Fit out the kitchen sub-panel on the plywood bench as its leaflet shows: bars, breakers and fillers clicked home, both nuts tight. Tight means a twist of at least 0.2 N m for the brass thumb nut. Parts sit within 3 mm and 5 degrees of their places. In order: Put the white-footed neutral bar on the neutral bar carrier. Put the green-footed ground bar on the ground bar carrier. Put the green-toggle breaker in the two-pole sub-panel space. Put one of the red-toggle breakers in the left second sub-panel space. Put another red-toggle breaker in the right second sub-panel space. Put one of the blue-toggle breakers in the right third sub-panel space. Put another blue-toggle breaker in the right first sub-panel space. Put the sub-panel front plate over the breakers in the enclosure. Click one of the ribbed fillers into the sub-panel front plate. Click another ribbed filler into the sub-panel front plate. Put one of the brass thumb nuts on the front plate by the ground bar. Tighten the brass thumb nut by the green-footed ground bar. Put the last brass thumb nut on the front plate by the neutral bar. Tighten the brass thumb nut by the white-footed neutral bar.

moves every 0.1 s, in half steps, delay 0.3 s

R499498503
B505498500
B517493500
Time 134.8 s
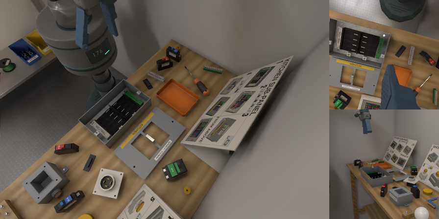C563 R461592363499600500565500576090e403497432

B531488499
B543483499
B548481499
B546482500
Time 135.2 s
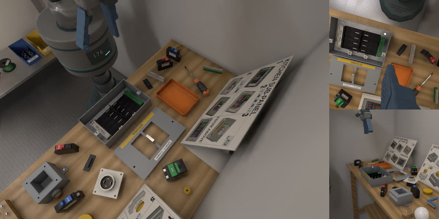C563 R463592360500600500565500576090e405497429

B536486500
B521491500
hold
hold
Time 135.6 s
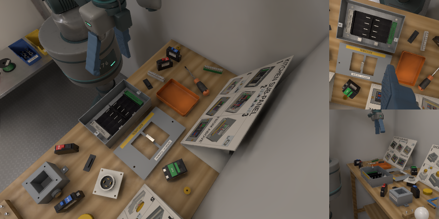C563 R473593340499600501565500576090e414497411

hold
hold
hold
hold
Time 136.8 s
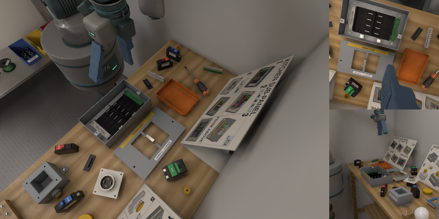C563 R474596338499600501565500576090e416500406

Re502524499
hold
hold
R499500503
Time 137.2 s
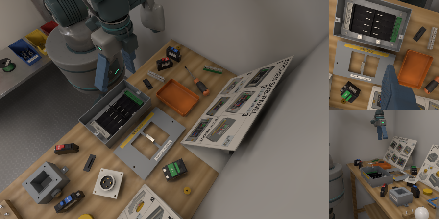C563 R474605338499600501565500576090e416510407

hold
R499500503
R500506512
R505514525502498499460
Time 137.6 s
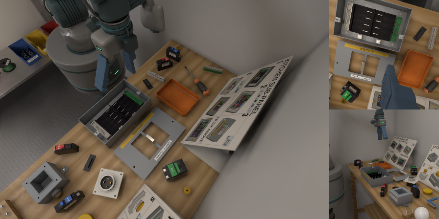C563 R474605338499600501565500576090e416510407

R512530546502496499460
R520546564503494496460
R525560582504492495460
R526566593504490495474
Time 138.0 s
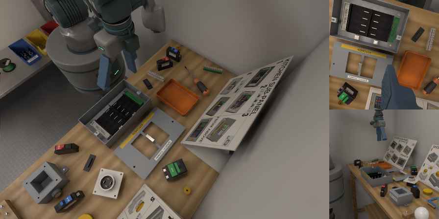C563 R475608342500600501564499577074e416509408

R529572598504490495500
R530572600506490494500
R529572598506490494500
R527572597506492494500
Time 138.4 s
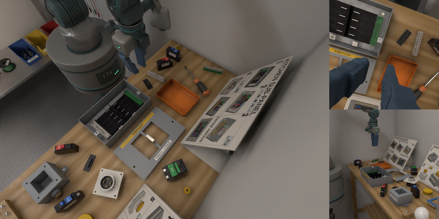C563 R481622361502600504559496581024e417509411

R527572595507492496500
R525572587507492496500
R520572569504494495500
R513570548503496496500
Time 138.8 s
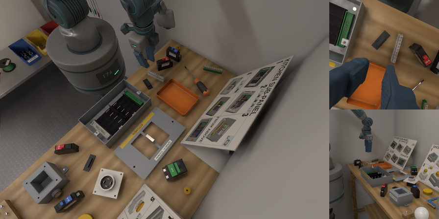C563 R486636379504600507554492584024e421509412

R505562525
R502554508503498498500
R498540501
R498524501
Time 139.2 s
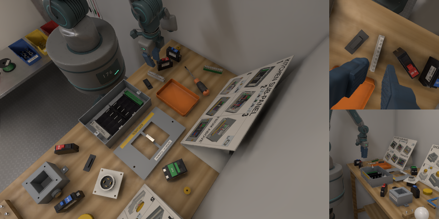C563 R490651392505599509551489586024e431512410

R498510501499500498500
hold
hold
hold
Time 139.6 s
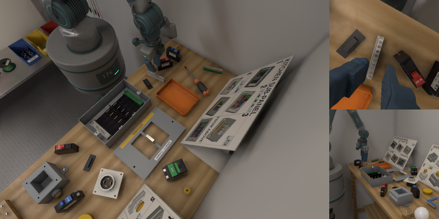C563 R490659392505599511550488586024e439516407

hold
hold
R497496499
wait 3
R501514497
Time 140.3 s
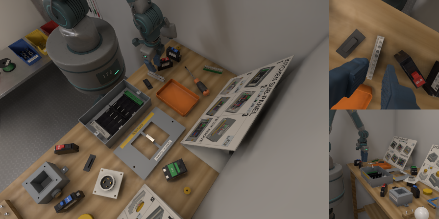C563 R490659392505599511550488586024e439516407

R504534495
R509556491
R510564490
R505558493
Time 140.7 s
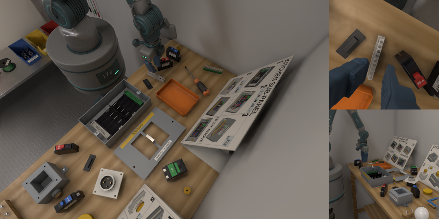C563 R491663391505599511550488586024e442517405

R499542498499502498500
R496524500
R495514498
hold
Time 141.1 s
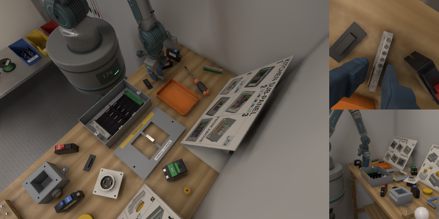C563 R492674390505599511550488586024e451523400

hold
hold
R497498499500500500476
hold
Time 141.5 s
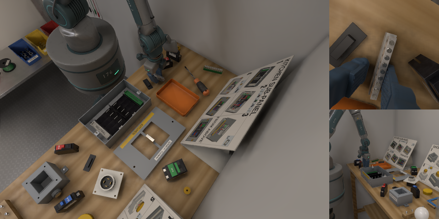C563 R492677389506599510551488585024e454525399

hold
hold
R498498501
hold
hold
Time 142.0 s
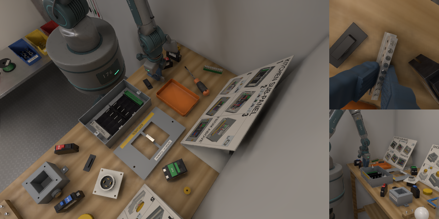C563 R492677389506599510551488585009e454525399

hold
R498484501
R498464501
R498432501
R495406498500502500500
R487396489500514500500
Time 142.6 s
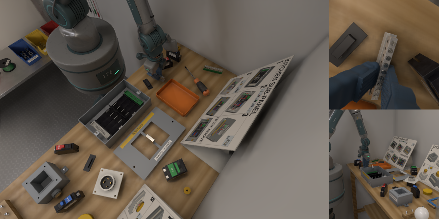C563 R492675389506599510551488585009e453525399

R478404478503530501500
R462430457503554501500
R449456437502578499500
R437478423501596497500
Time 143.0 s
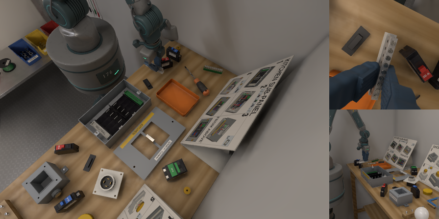C563 R491656388507599510556488582009e439516406

R429486418501606497500
R426490415501610497500
R426490413499610498500
R426490413497610499500
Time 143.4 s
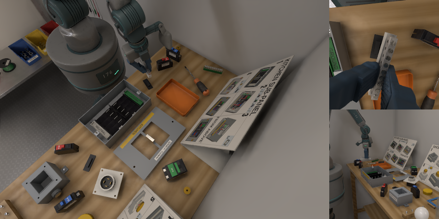C563 R478648372514599505595485527009e422510407

R425488414496610500500
R423488415496610500500
R423490415496612500500
R425490414496612500500
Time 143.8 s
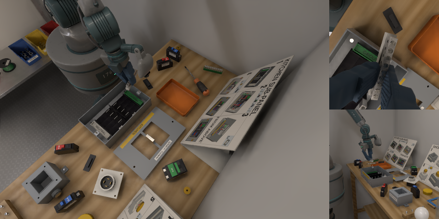C563 R463646354515599493586483451009e415509407

R423488415494610501500
R422488417495610503500
R423490419495610503500
R428490423495602503500
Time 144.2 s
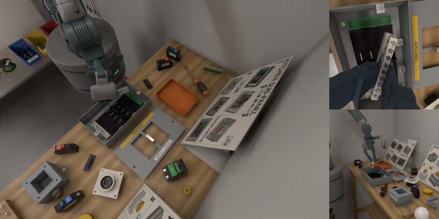C563 R450644338508598483534482408009e413509405

R435490433496590505500
R453492453496566505500
R470496471497542504500
R487496489498520501500
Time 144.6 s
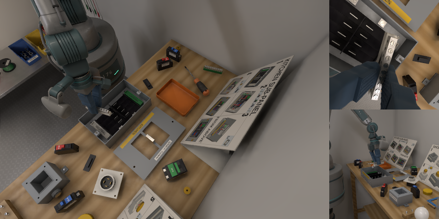C563 R435642322492598481462480410009e413511397

R496496497498508501500
R499498503
hold
hold
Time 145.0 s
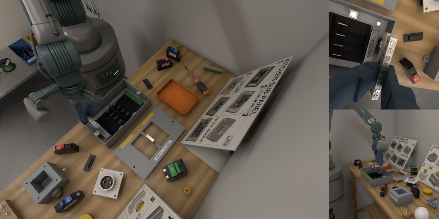C563 R430641316486597483439477424009e414513392

hold
hold
R500498504
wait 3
R501500502
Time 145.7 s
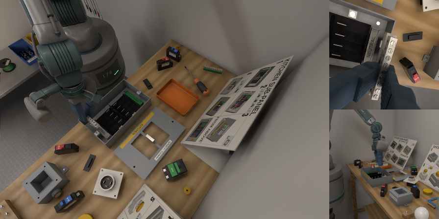C563 R430642316485597483439477424009e414513392

R501512502e502516499
R499528503e500532500
R500542504e501544497
R499550503e502546492
R499548503e503546494
R499542503e501544497
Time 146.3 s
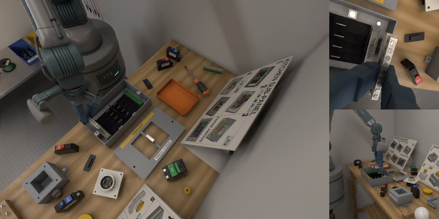C563 R430646316485597483439477424009e414519391

R499538503e500542500
R499538503e502542499
R501538502e502542499
R501536502e500542500
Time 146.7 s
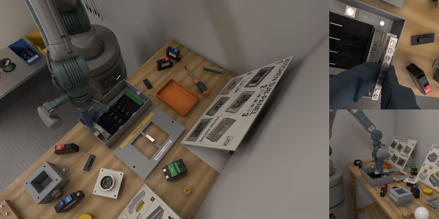C563 R430657316485597483439477424009e414528391

R499528503e497540506
R499512503e497526506
hold
hold
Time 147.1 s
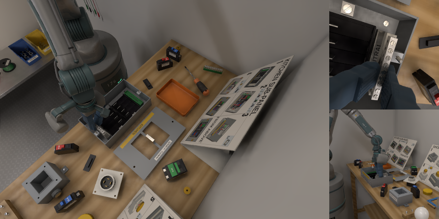C563 R430665316485597483439477424009e414536391

hold
hold
R498504505
R499510507
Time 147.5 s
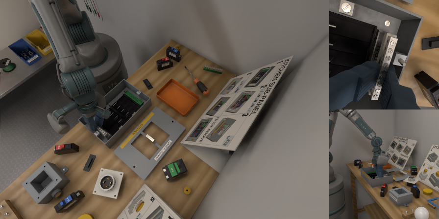C563 R430666316485597482439477424009e414538392

R499516507
R498520505
R498522505
R499520503
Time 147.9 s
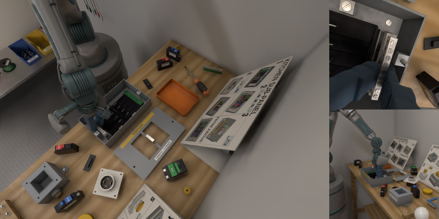C563 R430668317485597483439477424009e414538391

R499514503
R501512502
R502512503
hold
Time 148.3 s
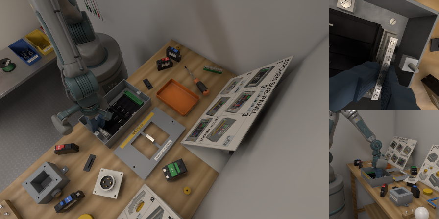C563 R429672317485597483439477424009e415539388

R502504503
R502496503
hold
R502494503
hold
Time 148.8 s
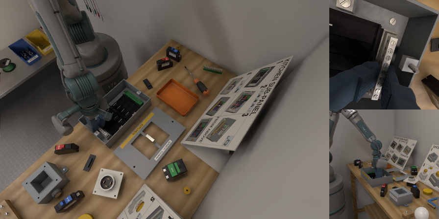C563 R429672317485597483439477424009e415539388

hold
R499496503
hold
R499496503500500500500
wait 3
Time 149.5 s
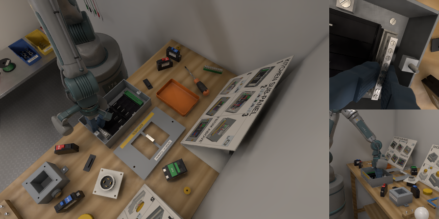C563 R429672317486598483439478424009e415539389

hold
hold
R499498503500500500510
R501496502500500500509
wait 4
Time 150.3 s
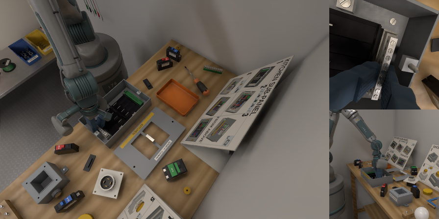C563 R429672317486598484439478424009e415539388

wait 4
R500488504
R500476504
R502448503497498499500
R502426503500494500500
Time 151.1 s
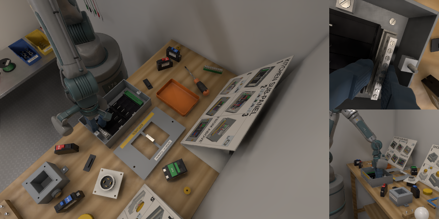C563 R429671317486598483439478424018e415539389

R513418511499478498500
R529426518499458498506
R549452530500432496500
R564476540502410495500
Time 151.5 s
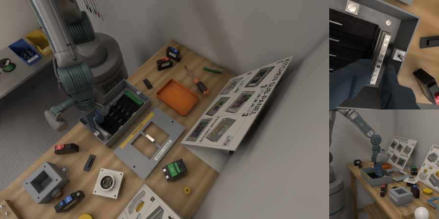C563 R431658318488598482444478420018e411535399

R572492547502396495500
R576496550501390493500
R577500551504390491500
R578500553505390493500
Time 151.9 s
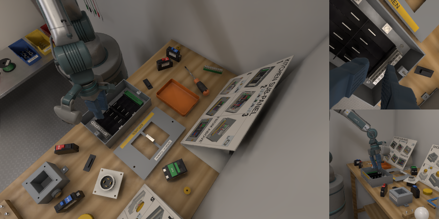C563 R443651325502598479499479402024e409533409

R578500553506388494500
R574498555509388495500
R572498556509390495500
R572500556510390497500
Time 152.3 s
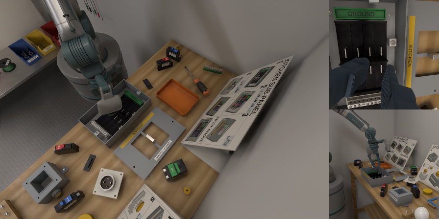C563 R456652335517598489562481424024e409533410

R570500555509388500500
R569498553509388500500
R567498554508390502500
R567500554506390503500
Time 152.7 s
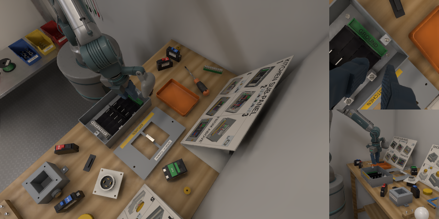C563 R473651347517598513598483501024e417535403

R566500553507390505500
R565500551506390506500
R566498548503390505500
R565498546501390506500
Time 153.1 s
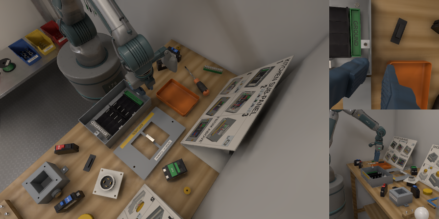C563 R487651358498597524568484571024e429539398

R564498545501390506500
R565498544498392505500
R567498543497392504500
R567498543496390505500
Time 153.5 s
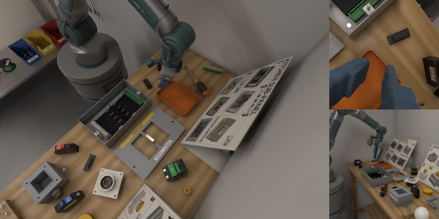C563 R501651367476596514496484599024e444544400

R568498540496390505500
R571498541495390503500
R572498540495392498500
R573496542495392498500
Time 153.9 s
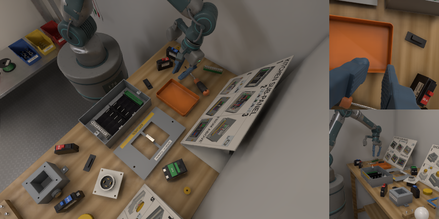C563 R516651376470595489426485566024e453547408

R573496542494390497500
R576496542494390497500
R575496545494390494500
R576496547496390493500
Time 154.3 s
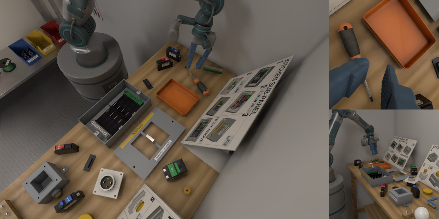C563 R532652385488594468401485493024e455547417

R571500545498396492500
R564506542499408494500
R547520531499430494500
R530528520502454495500
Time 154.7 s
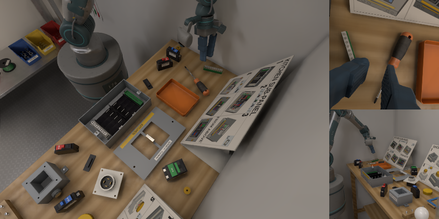C563 R548652395518593468435487425024e453545421

R511526508503478496500
R500520500
R497512499
hold
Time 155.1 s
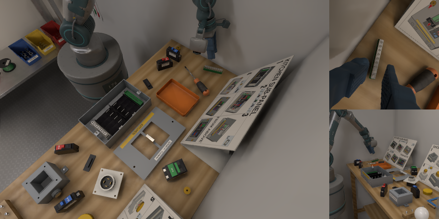C563 R556656400531592477466488407024e454546421

hold
hold
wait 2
R495496498
R494496497
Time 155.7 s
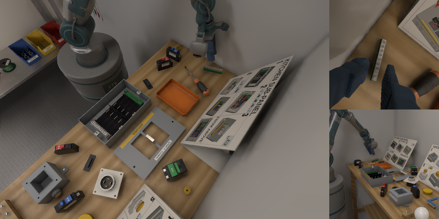C563 R556659400531592477467488406024e455547420

R496496497
hold
hold
R493514499
R488532500
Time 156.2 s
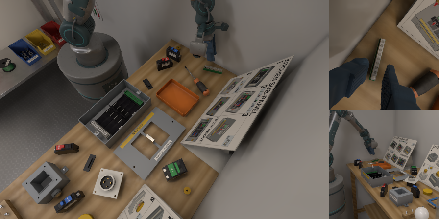C563 R555659400531592478467488406024e455547420

R486552499499502498500
R486560499
R489554501
R494540501500500500500
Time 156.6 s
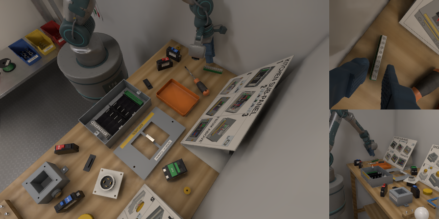C563 R554665400531592477466488407024e457548420

R497524502
R497514504
hold
hold
